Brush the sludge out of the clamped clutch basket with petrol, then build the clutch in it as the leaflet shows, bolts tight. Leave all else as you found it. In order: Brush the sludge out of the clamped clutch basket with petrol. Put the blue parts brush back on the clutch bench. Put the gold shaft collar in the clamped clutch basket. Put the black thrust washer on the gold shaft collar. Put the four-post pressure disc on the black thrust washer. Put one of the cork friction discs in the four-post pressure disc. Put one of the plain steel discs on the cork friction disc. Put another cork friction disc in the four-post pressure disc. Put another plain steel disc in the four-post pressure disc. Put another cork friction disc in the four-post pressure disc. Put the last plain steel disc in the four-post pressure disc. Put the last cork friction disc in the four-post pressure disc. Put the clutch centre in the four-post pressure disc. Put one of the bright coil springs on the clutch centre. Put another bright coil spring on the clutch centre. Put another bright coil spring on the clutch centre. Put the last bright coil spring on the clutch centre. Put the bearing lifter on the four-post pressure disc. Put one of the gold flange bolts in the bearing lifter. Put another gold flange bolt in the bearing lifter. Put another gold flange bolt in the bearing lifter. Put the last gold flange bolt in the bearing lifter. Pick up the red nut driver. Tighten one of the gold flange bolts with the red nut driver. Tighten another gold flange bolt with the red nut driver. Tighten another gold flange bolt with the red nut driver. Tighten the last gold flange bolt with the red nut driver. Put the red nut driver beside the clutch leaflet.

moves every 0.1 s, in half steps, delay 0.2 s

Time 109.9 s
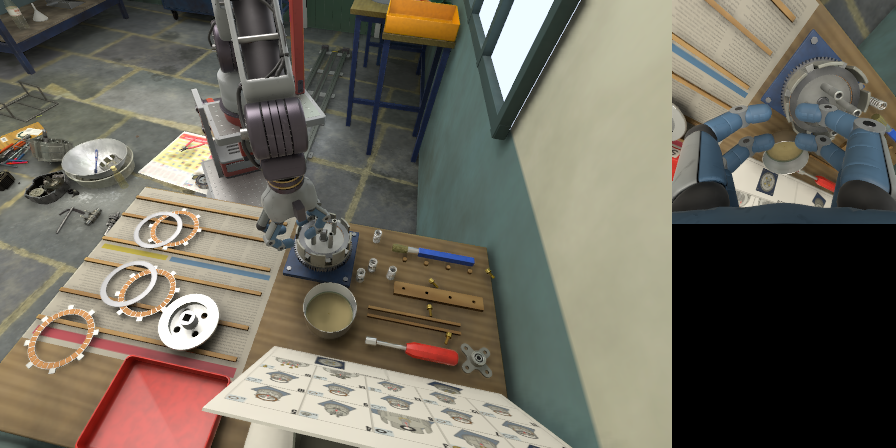C551 R482632348505600504587493548024t519480631i518520631m482520630r482480631e456514417

R401508462501514504500
R401510462501514504500
R401512462501514502500
R402512464501512502500
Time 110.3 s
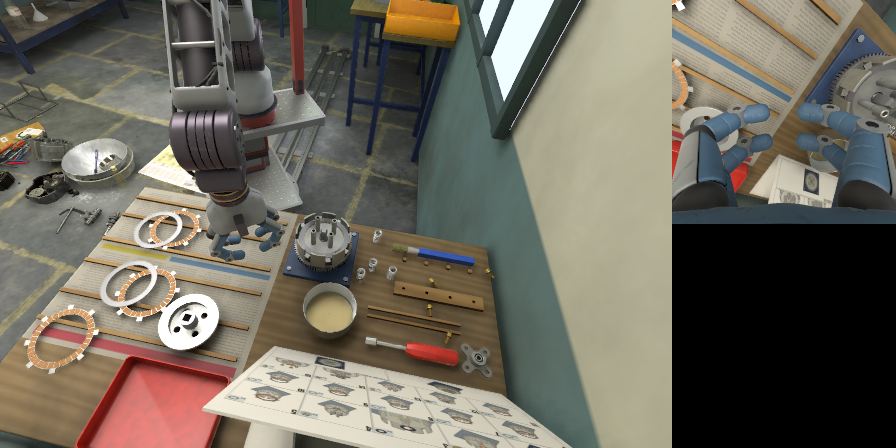C551 R461632340505600505592494538027t519479631i518521631m482521631r482479631e447516412

R404514464502512501500
R403514462501512502500
R403516462501512502500
R404516464501512504500
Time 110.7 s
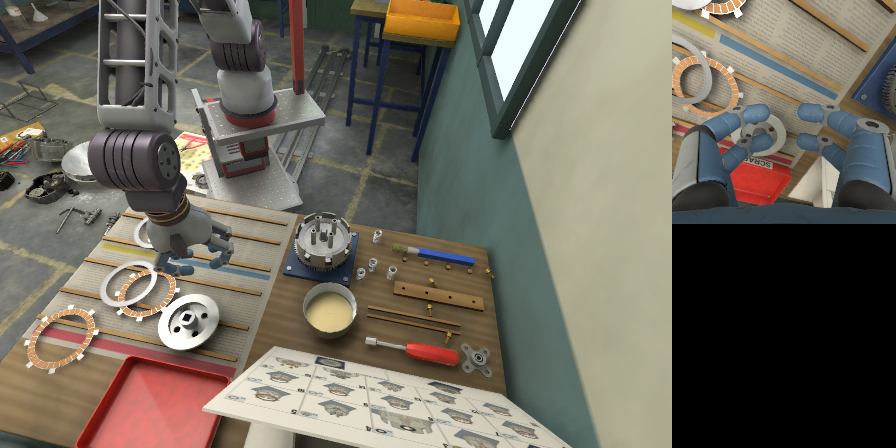C551 R440635332505600506596494529027t519479631i518521631m482521631r482479631e437520406

R402516464501512504500
R404516464501512502500
R404518464501514502500
R404520464501514502500
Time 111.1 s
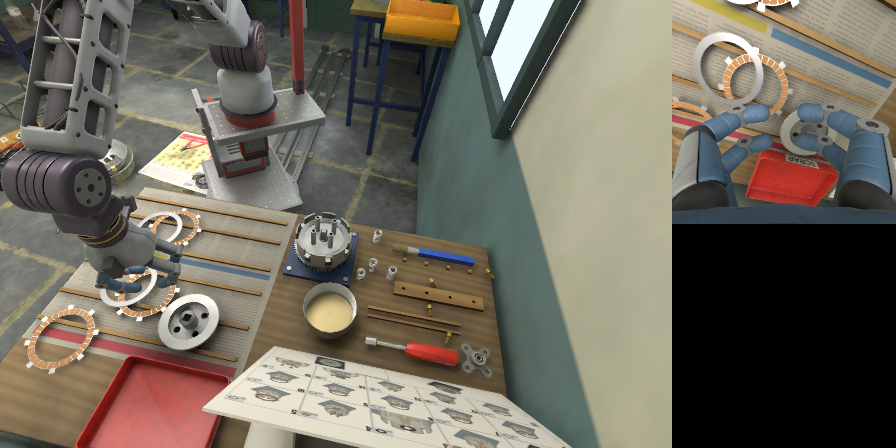C551 R419638324503600506598495520027t519479631i518521631m482521631r482479631e427528400

R404520464501512502500
R404522464501512504500
R404524464501514504500
R406526463501514502500
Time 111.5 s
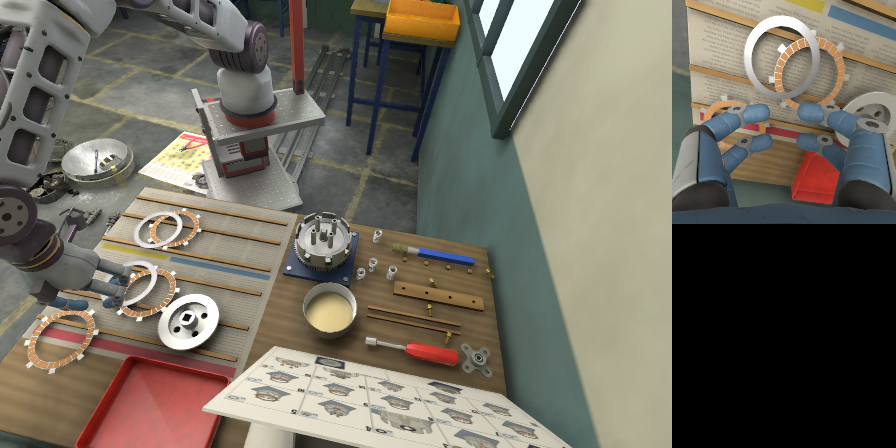C551 R398642316503600507599496510027t519479631i518521631m482521631r482479631e416539393

R409528466501516502500
R416530468501516504500
R439532476501514504500
R464530485501510502500
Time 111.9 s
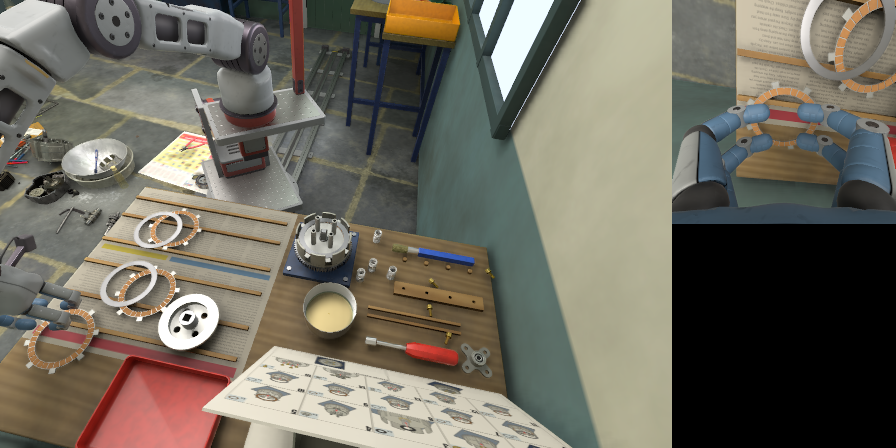C551 R377648308503600508600497499027t519479631i518521631m482521631r482479631e405555387

R484518494501506502500
R495508497
R499500498498502501500
hold
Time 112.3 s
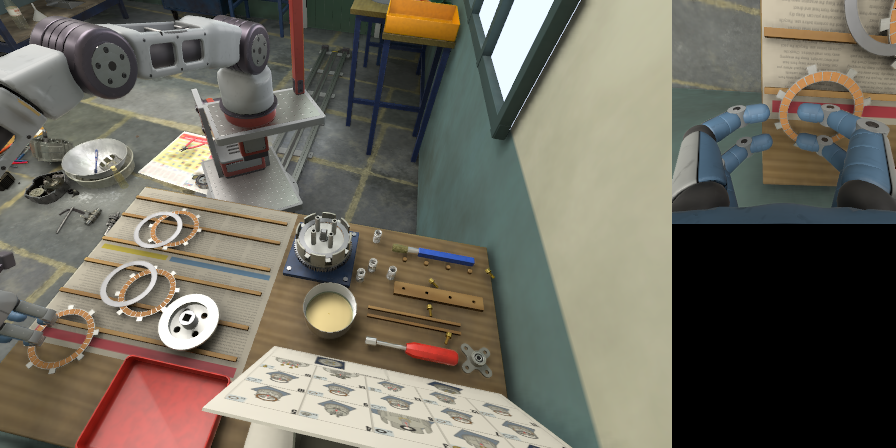C551 R368654304502600509600499491027t519479631i518521631m482521631r482479631e400568384

hold
hold
hold
R501512504501506502500
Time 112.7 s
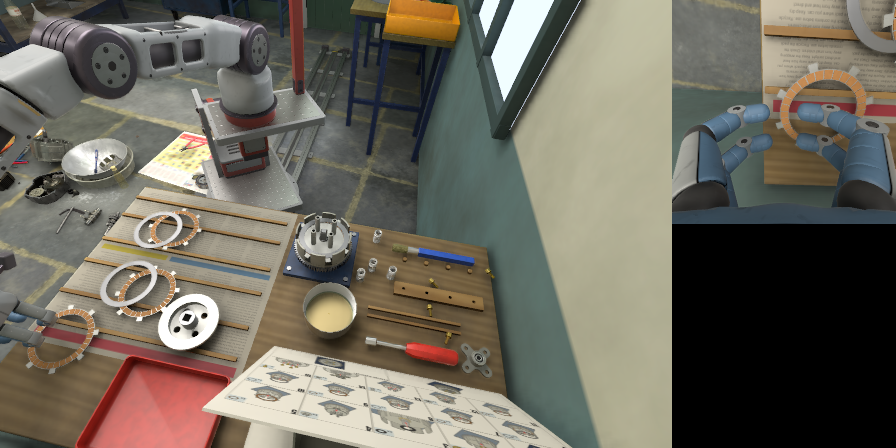C551 R368654304502600508599499490027t519479631i518521631m482521631r482479631e400568384

R502522508501514502500
R502528508
R499528504
R500520500
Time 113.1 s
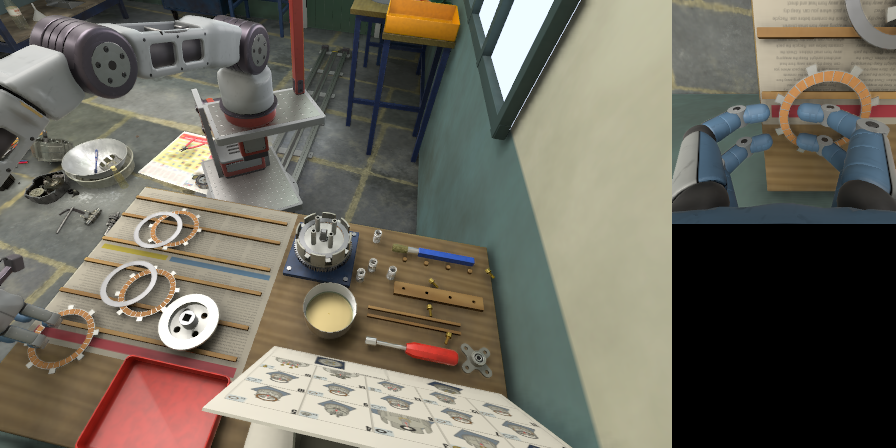C551 R368656305501600508599500485027t519479631i518521631m482521631r482479631e400568384

R500508500
hold
hold
Rt500504500i500498500m500498500r500502500
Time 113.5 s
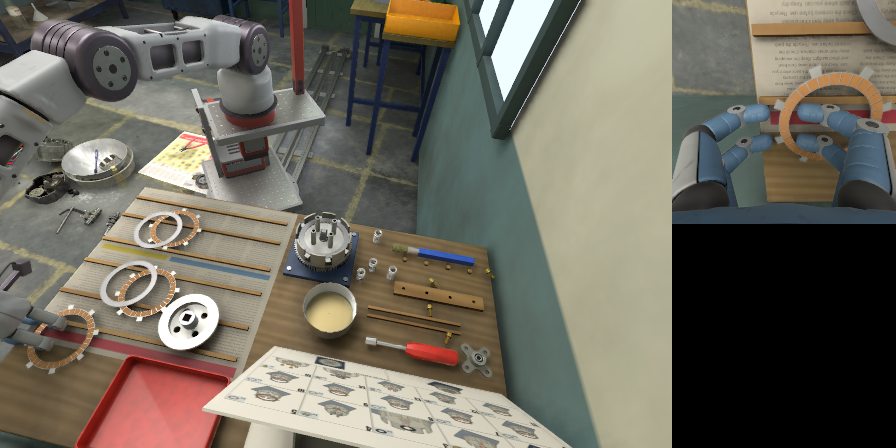C551 R368660305501600508599500484027t519479631i518521631m482521631r482479631e400569384

Rt500507500i500495500m500495500r500505500
hold
Ri500495500m500495500r500505500
Rt500502500i500495500m500495500r500505500
Rt500502500i500499500m500495500r500502500
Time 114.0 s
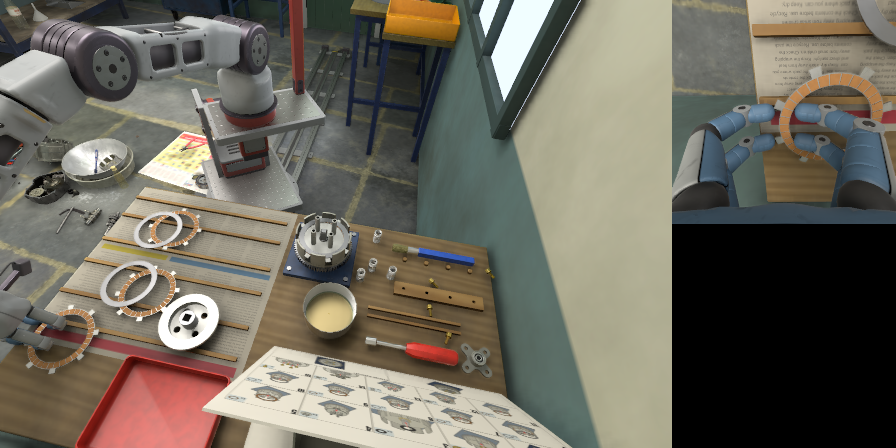C551 R368660306501600508599500484018t519485631i518518631m482518631r482482631e400569384

Rt500499499i500498499m500498499r500502499
Rt500501498i500495497m500495497r500506496
R500500500
R500490500r500506497
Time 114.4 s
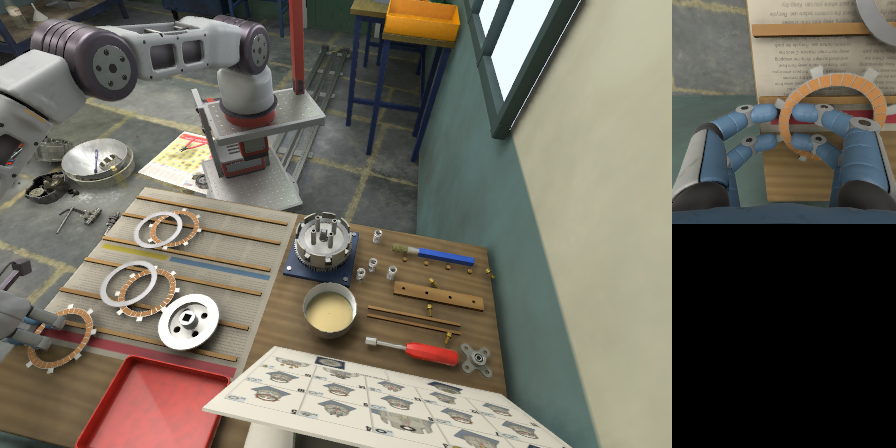C551 R368660306501600508599500484014t519486631i518516631m482515631r482484632e400569384

R500478500
R500472500
R500476500
R500486500
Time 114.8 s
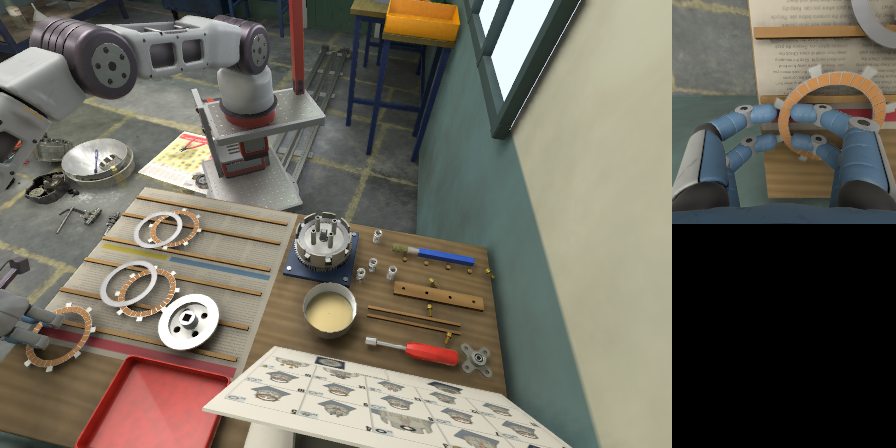C551 R368658306501600508599500484013t519486630i518514630m482515631r482484631e400567384

Ri500497499
hold
hold
R518486505499492498500i500496498
R539472513499484496500
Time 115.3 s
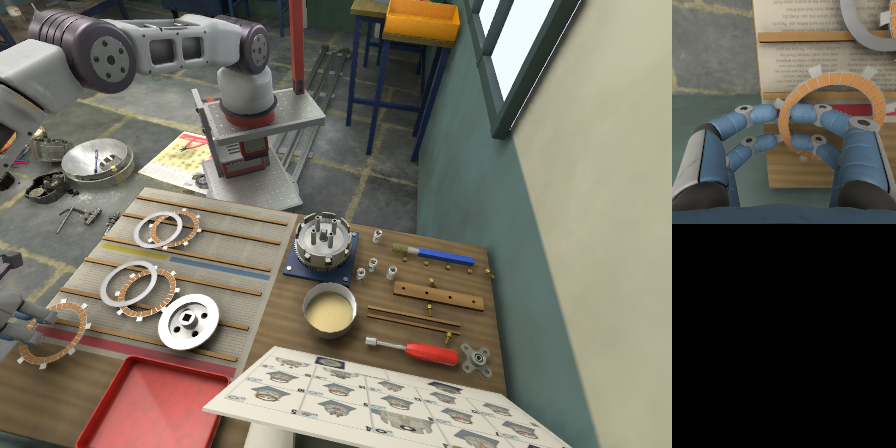C551 R368654306501600508599500484013t519486630i518514630m482515631r482484631e400566385

R563466521498482494500
R575472528498482494500
R584472530499482496500
R586474531499484496500
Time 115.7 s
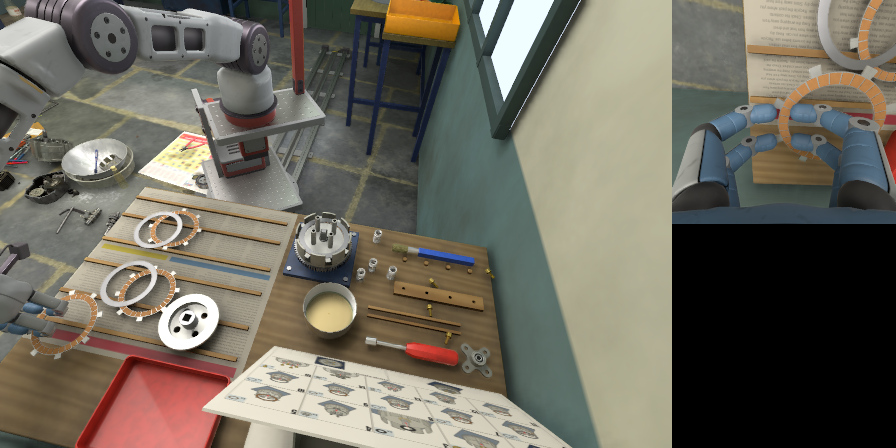C551 R376650308503600508600498493013t519486630i518514630m482515631r482484631e404556387

R586478531499484496500
R584478532499486496500
R586480531501486496500
R587480533500486494500
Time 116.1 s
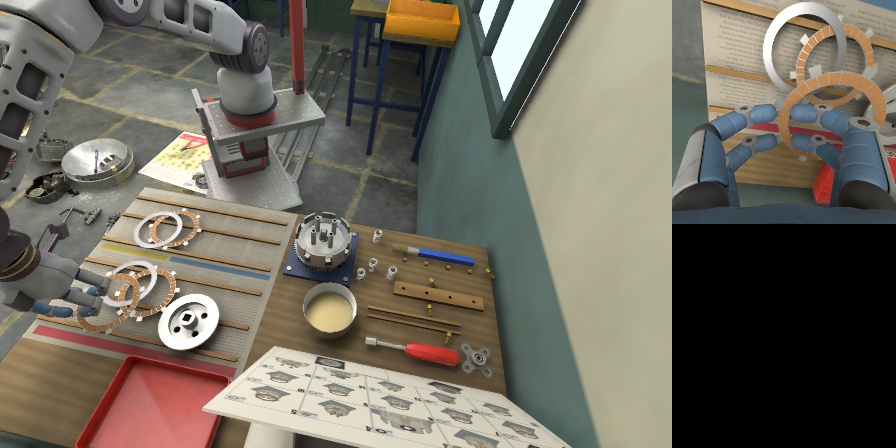C551 R394645315505600507600495506013t519486630i518514630m482515631r482484631e413541392

R586482531498486494500
R586482531499486496500
R588484530499486496500
R589484532499486496500
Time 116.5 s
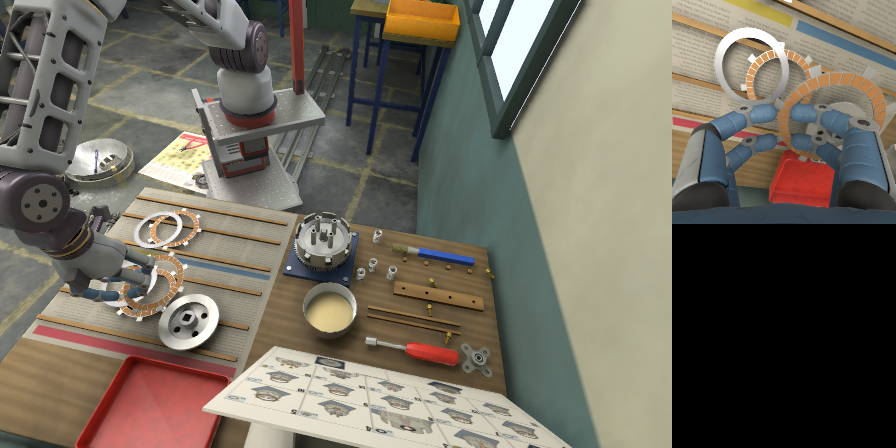C551 R413640322507600506598492516013t519486630i518514630m482515631r482484631e423531398

R587484533499486496500
R587484533499488496500
R586486531499488496500
R589486532499486496500
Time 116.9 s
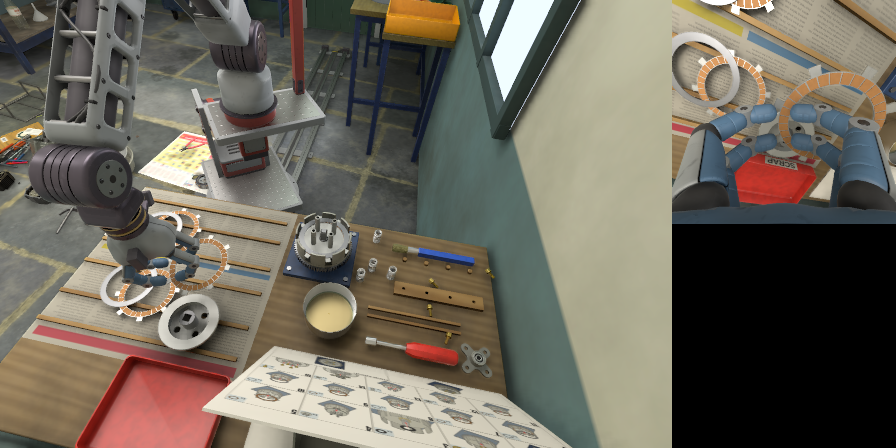C551 R432637329509599506596490527013t519486630i518514630m482515631r482484631e432523403

R589488532496486495500
R589488532496486495500
R586490531499484496500
R588490530499484496500
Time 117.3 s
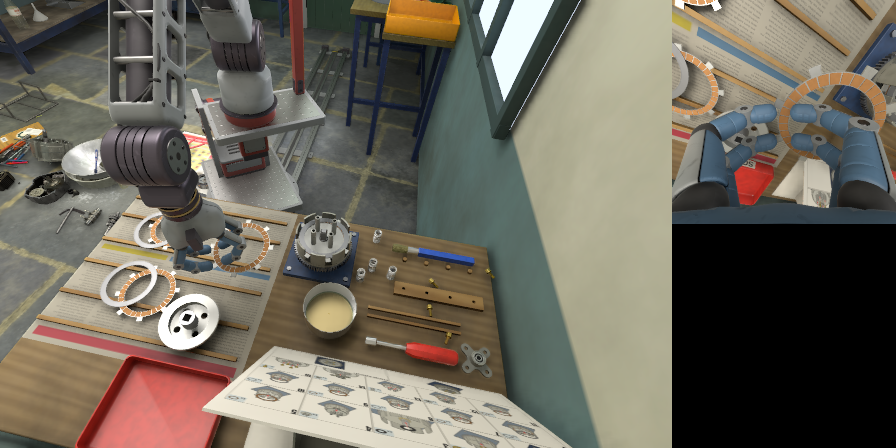C551 R451634336511599505592488536013t519486630i518514630m482515631r482484631e441518409

R589492532497484497500
R589494534496484495500
R587498533496482495500
R582502530496482495500
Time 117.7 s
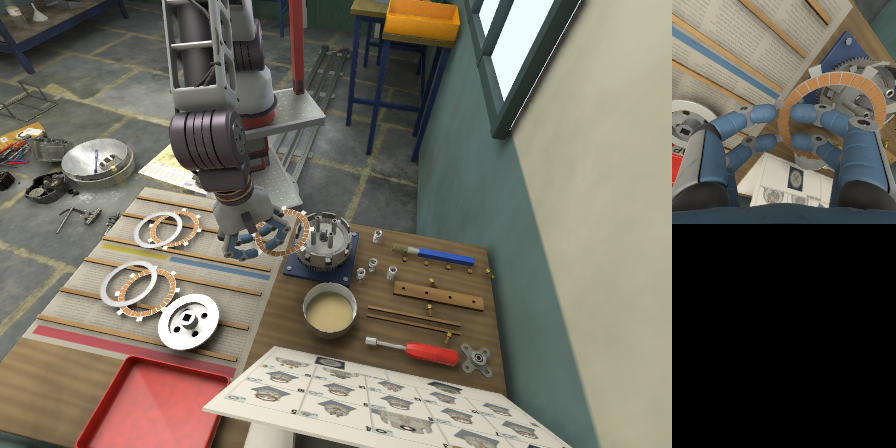C551 R471632343512599504587487547013t519486630i518514630m482515631r482484631e449514414

R561514522496484495500
R533524513499486496500
R514518504499492498500
R504508501
